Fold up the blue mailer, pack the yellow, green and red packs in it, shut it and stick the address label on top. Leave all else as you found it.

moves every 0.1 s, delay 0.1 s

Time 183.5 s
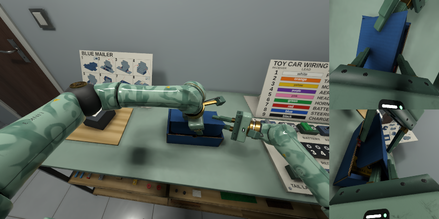C546 R553606332415523548499410543020e614597235 L540606330536590525494529405072e447557313 E508546

R529496487 L500504498495500500508
R536492495500499499500 L500505498492500500500
R536488505500497498496 L500505498490500501495
R524491509501494493500 L499505496487500501500
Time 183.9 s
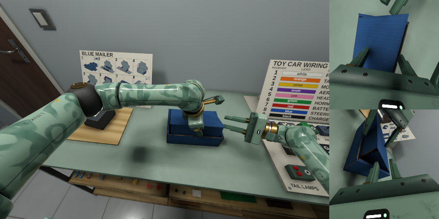C546 R568603331415525546497410543025e619592233 L540608329535592517494520402077e448557313 E508546

R510495508502490488495 L499505493485500501500
R502497507502488486500 L499506493485500501500
R501497508502488486496 L499506495486500501500
R500496508502489486500 L500505497489500500500
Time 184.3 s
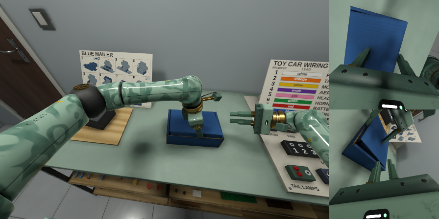C546 R570602333414538535476411538016e620588241 L539610327534594500494503400076e449558312 E508546

R500496508502489486496 L500504498492500500503
R500497508502488486500 L500505498493500501500
R501497509502488485497 L500507499494500501500
R501497510502489485500 L500509499495500501500
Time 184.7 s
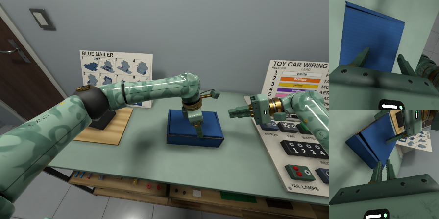C546 R571600337419555521452417529009e619581253 L539610327534594490494492401079e451559312 E508546

R501497510502489486500 L500510499495500501500
R502497510502489486500
R502497511502489486491 L500511499
R502497511502488486500
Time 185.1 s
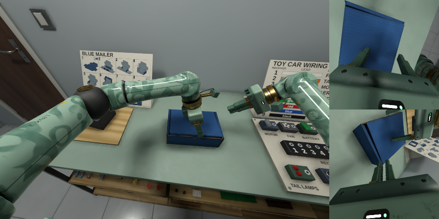C546 R572599342430571510431430516000e616574264 L540609327534593488494490401079e451559312 E508546

R502497510502489487500
R502498506501494492500
hold
R501501501
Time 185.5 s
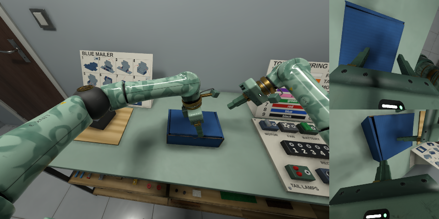C546 R573597345441581503420441505000e612568273 L540609327534593489494490401079e451559312 E508546

R500501501500500500500
hold
hold
R501501502
hold
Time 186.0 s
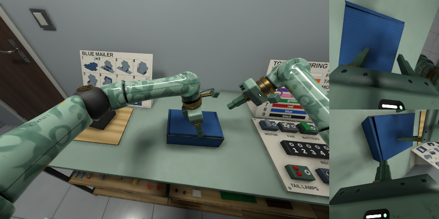C546 R573598345441581503420441505000e612568273 L540609327534593489494490401079e451559312 E508546

R500501502
hold
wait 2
L499500499
L497489499497501501500
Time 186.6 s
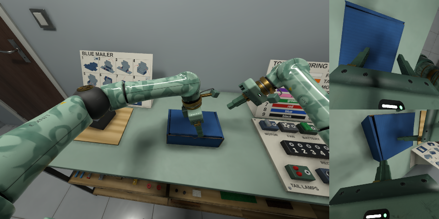C546 R573598345441581503420441505000e612568273 L539609327534593489494490401079e451559312 E508546

L493482500501505500500
L489482499506509500503
L488489499509512500500
L489495500510514501500
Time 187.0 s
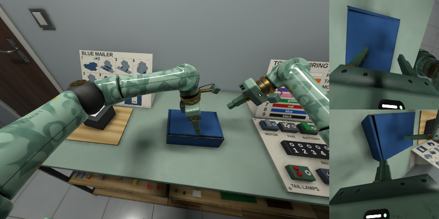C546 R573598345441581503420441505000e612568272 L536603327532594491484496401082e449556313 E508546

L489497500511515501500
L488498500511515501503
L488499499511515500500
L488499499511515500500
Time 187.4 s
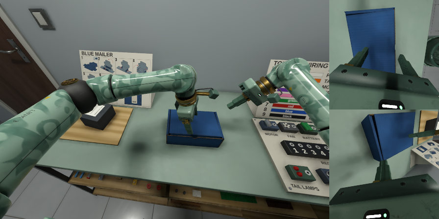C546 R573598345441580503420441505000e611568272 L531602327530595499462511408085e443555313 E508546

L488498499511515501500
L488498500511515501504
L489499500511515500500
L489499500512515500500
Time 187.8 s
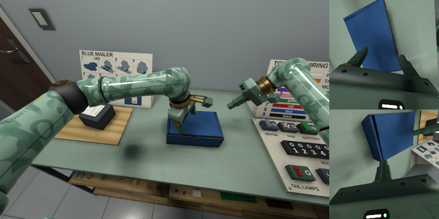C546 R573598345441580503420441505000e611568272 L525601327531594510440528425089e436556313 E508546

L488498500512514501500
L488498499511514501503
L489498499511515501500
R499500499501500499515 L489498500511515500500
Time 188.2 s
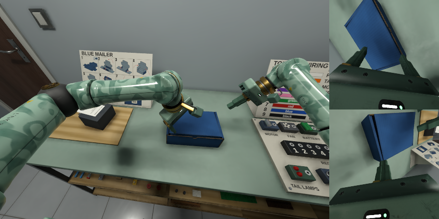C546 R573598345441580503420441505000e611568272 L520600327534592520425539447092e429558312 E508546

R496502493504501499500 L489498499511515500500
R493504486508501498540 L489498499512514500504
R490505480512501496500 L489498499512514501500
R486506476514502496525 L489498499511515501500
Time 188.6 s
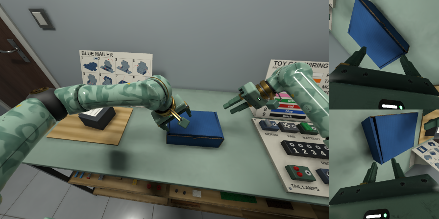C546 R570600339444582513417444499040e616574264 L515600327539588528415546473096e421560309 E508546

R484506475515502496500 L490498499511515500500
R484506475516502496524 L492499499511515500504
R485506475516501496500 L493501499512514500500
R485508476515501496510 L495504499512514500500
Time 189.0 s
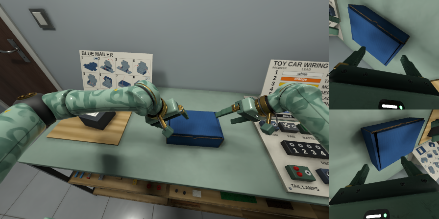C546 R564603330449580532414450490090e621579252 L512599327545584532412548498100e416562307 E508546

R484513482511501497500 L498513499511514501500
R486518488507501498500 L500523499510513501500
R489520494 L503526499508511500500
R491518498501500500500 L506522498506509500500
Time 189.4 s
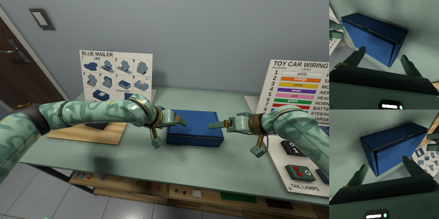C546 R557609323453577544412455484100e622586241 L511607327551579535414545523100e411567303 E508546

R492511500 L508513498504505500500
R492503500 L508504499
R493500500 L507500499
R494499500 L506499499
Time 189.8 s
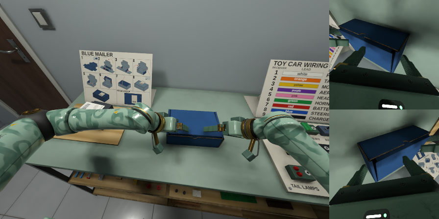C546 R554613323453576544412455484100e619589240 L514611326553577536416544531100e412572302 E508546

R496499500 L504499499
hold
hold
R498497501498499501500 L501497502497500499500
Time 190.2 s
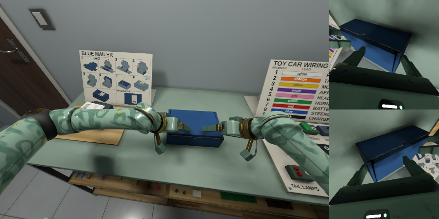C546 R553613323454577545412456484100e618590241 L515611326553577536415544531101e414572302 E508546

R498494503494499501500 L502493504494500500500
R498489507490499502500 L502489507491500500500
R498486510487500503500 L502485510487500500500
R498484513484499502500 L502483514484500501500
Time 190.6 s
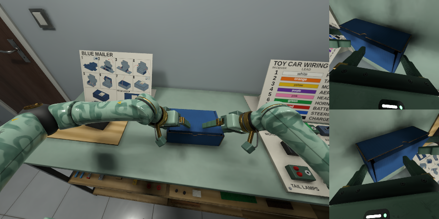C546 R553610325453581536412454489101e618587247 L515608329552581528415546525101e414569304 E508546

R498483515482499502500 L503482516482500501500
R498483517482499503500 L503482518481500500500
R498484518481499503500 L504483519481500500500
R498486519481499503500 L504485520482500500500
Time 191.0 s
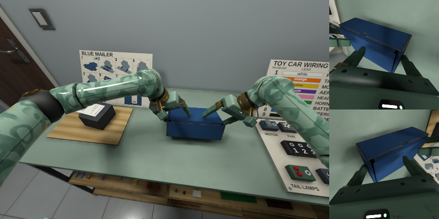C546 R554603332451586513413451502101e615578262 L516601336549587505413549512101e419560309 E508546

R498488520482499503500 L504486521482500500500
R498490520482499503500 L504488521481500500500
R498491521482500503500 L505489521482500500500
R498494520483500503500 L505491521484500500500
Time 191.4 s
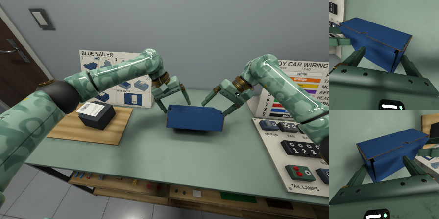C546 R555599342450586488414451516100e605567278 L517597346547586480412548498101e430555312 E508546

R497496519485499502500 L505493519485500500500
R497499519489500502500 L505494516488499499500
R496500513492500502500 L504496511492499499500
R495501502495500502500 L504497505495499499500
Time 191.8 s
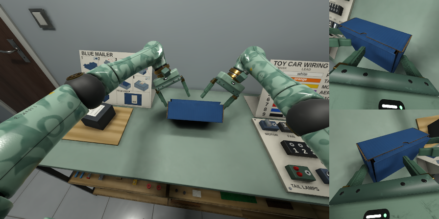C546 R556596350448581471415455526100e585554292 L517594353546581463411545489101e450551313 E508546

L503498500497499498500
R497500499500500502500
R496500500
hold
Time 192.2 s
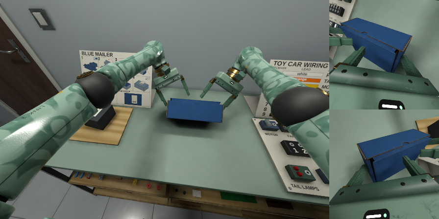C546 R555596350449580468415456527101e574548296 L517594354546579460411544487101e458549312 E508546

hold
hold
R496501500503500502500 L504499497503499498500
R496500496506500502500e546533485 L504499493505499498500e469512504
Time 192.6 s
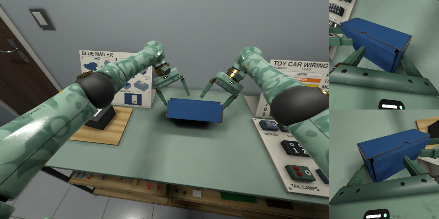C546 R555597350449580469414456527101e578550295 L517594354546580462411545488101e455550313 E508546

R497499491507501502500e544533481 L504500490506500498500e470514502
R498499491508501502500 L504499490506500497500e473512500
R497500487511501502500 L502500485509499497500e466513499
R496502481515501502500 L501503479515499497500
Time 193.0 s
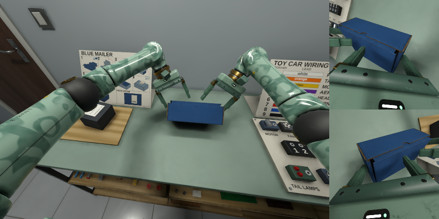C546 R555597346450584477414454522101e590559289 L517595350546583469412546493101e445553313 E508546

R496504477518500501500 L501505475518500497500
R496505476519500501500 L501507474518500497500
R496507477519501501500 L501508475517500496500
R496510479518501500500 L500510476517500496500
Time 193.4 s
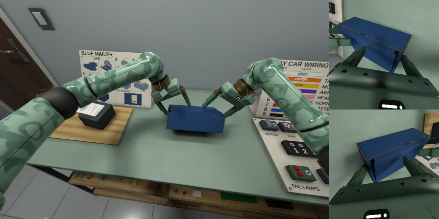C546 R554600337451587501413451509101e606572275 L516598341548587493413548506101e428559311 E508546

R497512480518500500500 L500512477518500497500
R497513480519500500500 L501514478518500497500
R498513482518500500500 L501514481517501497500
R498513485516500500500 L501514483515501497500
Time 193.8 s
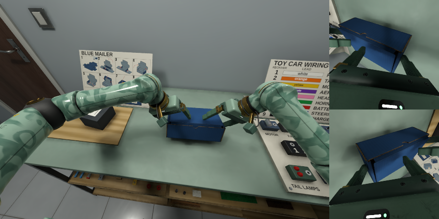C546 R553606329453584525412452495101e613584258 L516604332550585517414547519101e418566307 E508546

R498512488513500500500 L501513486513500497500
R498510490511500500500 L500511488511500498500
R498508492509500500500 L501508491508501498500
R498506494507500500500 L501506494506501499500
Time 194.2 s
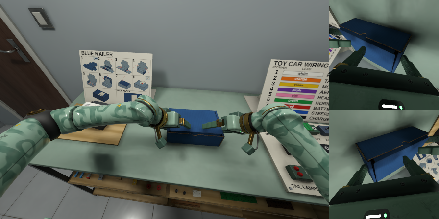C546 R553612324454578542412455486100e615593243 L516610327552578533415544529101e414574302 E508546

R501504497 L498504496503500499500
R506501498 L494501498501500499500
R506500499 L494504499
R503500499 L497509499
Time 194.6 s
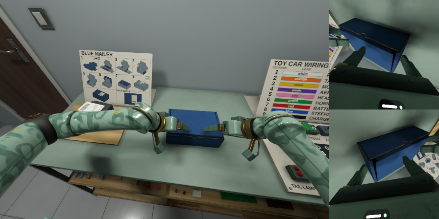C546 R554613323454577544412456484100e615594240 L514611326553577536415544531100e413575301 E508546

L499510500
L500507500
L500506500
L500506500
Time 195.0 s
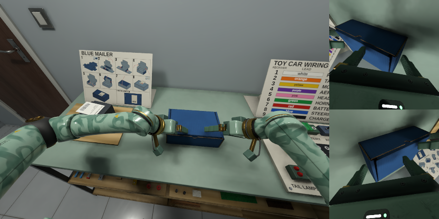C546 R555613323453577544412455484100e616594239 L514615326553577536416544531100e412577299 E508546

L500506500
L500506499
L500504499
hold
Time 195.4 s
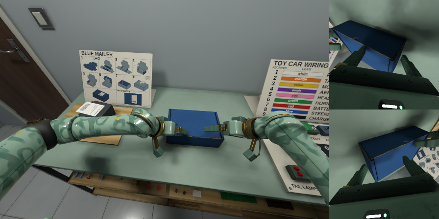C546 R555613323453577544412455484100e616594239 L514618326553577536416544530100e412579298 E508546

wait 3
R499499499
R499499498
R500499499
hold
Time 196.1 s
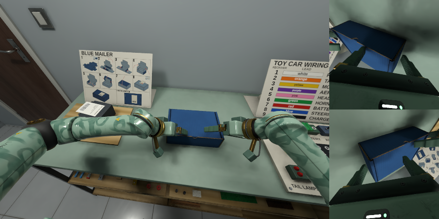C546 R554613322453577544412455484100e616594239 L514618326553577536416544530100e412579298 E508546

hold
R502491499e501498500 L497489500
R506481499500500500493 L493477501500500500496
R510473502499499501500 L482468505499501501500
R513471507496499501475 L470468510497501503492
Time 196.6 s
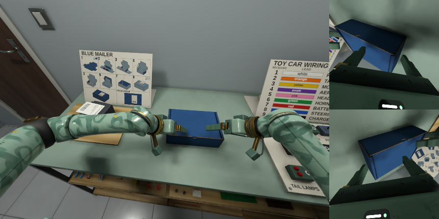C546 R556609322453577544412455484093e617592240 L512613326553577536416544530098e411576299 E508546

R514479514491499503500 L460476515495501504500
R515489518486499504475 L454485519493502504494
R515495521484499505500 L451489520493502505500
R515496523484499505475 L450489520493502505494
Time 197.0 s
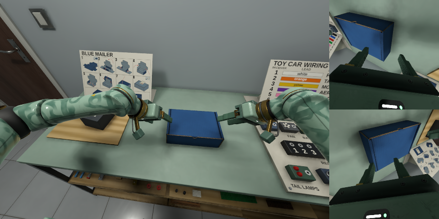C546 R562600328450580533414450489042e620583249 L496603333550582529414542529084e398564298 E508546

R515496523484499505500 L450489520493502505500
R514496522485499504483 L449490520493502505494
R512497519487500504500 L449489520494502506500
R510498515490500503500 L450489519494502506494
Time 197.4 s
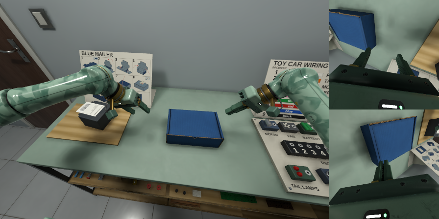C546 R569598338443581513418443501000e616575264 L474598341545587519412539528072e388556292 E508546

R506498508495500501500 L450490519493502505500
R502499503 L450490519493502505495
L449492517494502506500
R500499499500500500500 L449494516494502506500
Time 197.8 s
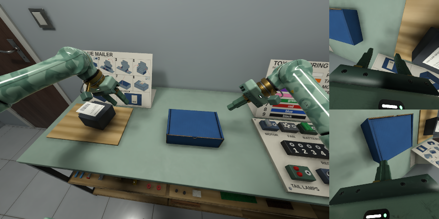C546 R572598343441581505420441507000e612571270 L449593351538592507410534528061e384550289 E508546

R500499499 L448498514494502505500
L446501512495501504500
L446504510496501504500
L446506508497501504500
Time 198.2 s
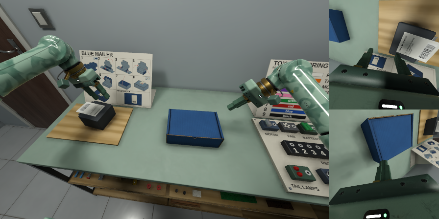C546 R572598342441581505420441507000e612571270 L429592356533594499409532527061e384549289 E508546

L446507508497501504500
L448507508496501504500
L458505506497501504500
L470504504498500503500
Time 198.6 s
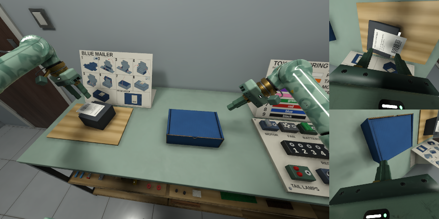C546 R572597343441581505420441507000e612571270 L405595360529595493409530528061e386548291 E508546

L484502502
L495501501500500502500
hold
hold
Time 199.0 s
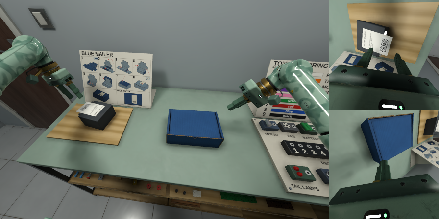C546 R572598342441581505420441507000e612571270 L397596361527596491408528528061e389548294 E508546

hold
hold
L503509498
L507518497e497505497
